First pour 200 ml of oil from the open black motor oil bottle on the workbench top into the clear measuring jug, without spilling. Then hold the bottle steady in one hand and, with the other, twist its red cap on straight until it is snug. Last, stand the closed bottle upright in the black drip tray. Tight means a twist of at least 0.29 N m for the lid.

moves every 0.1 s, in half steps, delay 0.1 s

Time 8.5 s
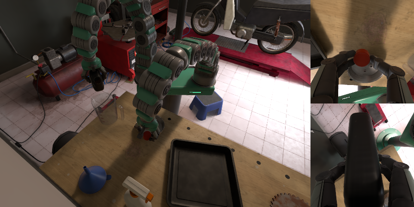C546 R423640432492598517589500545049t500467645i512534647m488534647e451542471 L496661357498599511409493540029t500524645i512477647m488477647e533580400

hold
hold
hold
hold
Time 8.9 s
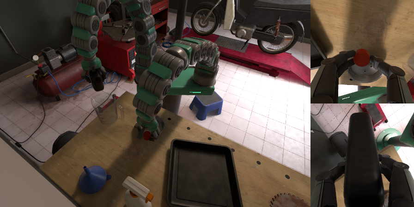C546 R423640432492598517589500545049t500467645i512534647m488534647e451542471 L496661357498599511409493540029t500524645i512477647m488477647e533580400

hold
hold
hold
R501490497510500505500
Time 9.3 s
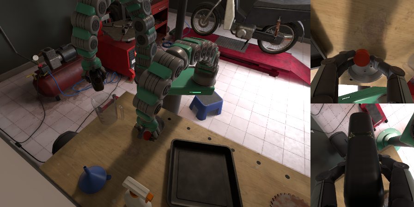C546 R423640432492598517589500545049t500467645i512534647m488534647e451542471 L496661357498599511409493540029t500524645i512477647m488477647e533580400

R503486495518500511500
R505482490528500514500
R507478489532500515500
R507478489532500515500
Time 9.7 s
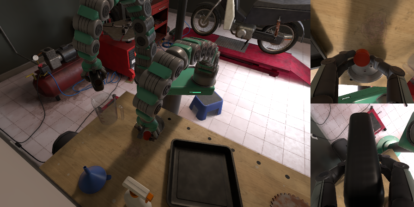C546 R423637431485594531589500545049t500467645i512534647m488534647e456541462 L496661357498599511409493540029t500524645i512477647m488477647e533580400

R506482492528500514500
R504488492526500515500
R503496495525500513500
R501498497522500510500
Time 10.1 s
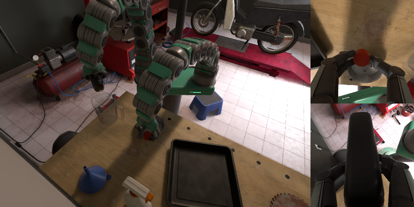C546 R424635430475582551589500545049t500467645i512534647m488534647e465544442 L496661357498599511409493540029t500524645i512477647m488477647e533580400

R501496497515500508500
hold
hold
hold
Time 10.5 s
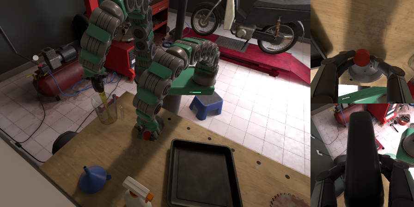C546 R424634429472578556589500545049t500467645i512534647m488534647e467546437 L496661357498599511409493540029t500524645i512477647m488477647e533580400

hold
hold
hold
hold
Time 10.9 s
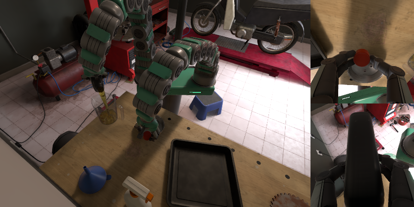C546 R424634430472578556589500545049t500467645i512534647m488534647e467546437 L496661357498599511409493540029t500524645i512477647m488477647e533580400

hold
hold
hold
hold
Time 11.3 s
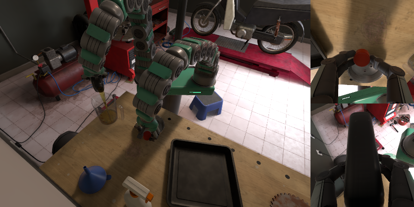C546 R424634430472578556589500545049t500467645i512534647m488534647e467546437 L496661357498599511409493540029t500524645i512477647m488477647e533580400

hold
hold
hold
R500498500492500496500
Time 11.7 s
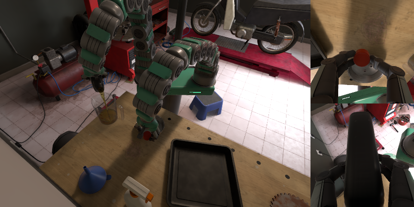C546 R424634430472578556589500545049t500467645i512534647m488534647e467546437 L496661357498599511409493540029t500524645i512477647m488477647e533580400

R500498500482500491500
R499496503477500489500
R499496503477500489500
R497502505477500489500
